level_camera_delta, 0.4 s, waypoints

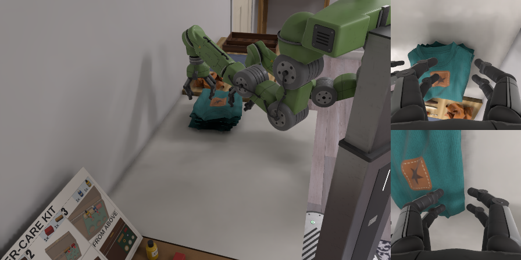R 151 815 1357, -26 96 6, 95 27 -18, 45, tips 18 -30 146, 18 30 147, -18 30 146, -18 -30 147. L -15 750 1341, 7 100 -2, -98 7 17, 70, tips 18 43 147, 18 -43 147, -18 -42 147, -18 43 146. Base. Camera 916, -3 57 82, 100 5 0

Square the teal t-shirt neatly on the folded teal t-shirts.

R496511493499500496499t500500500i500500500m500500500r500500500 L500500500500500500501t500500500i500500500m500500500r500500500 B500500500
